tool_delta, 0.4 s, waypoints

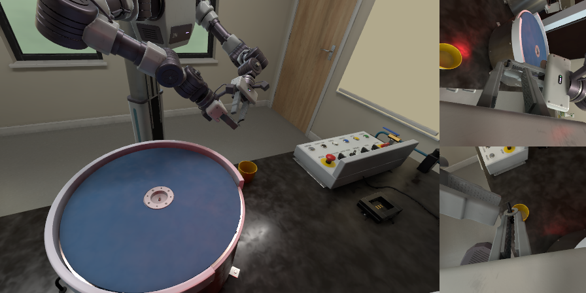R 91 372 630, 73 68 10, 20 -7 -98, 8. L 92 340 646, -20 48 -85, -72 -67 -20, 34. Camera 610, 5 59 81, 100 -9 0

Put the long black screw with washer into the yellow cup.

R534530569503477494492 L500487448511503509500
